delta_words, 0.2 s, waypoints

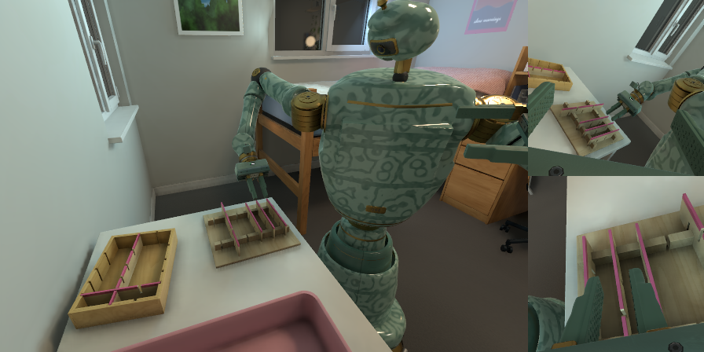R -19 413 708, 28 61 -74, -94 1 -35, 26. L 329 111 387, -89 7 44, 41 -28 87, 110. Base. Camera 520, -1 44 90, 100 1 0

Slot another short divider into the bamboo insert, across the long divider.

R right 1 down 28 away 6 L right 0 B500500500
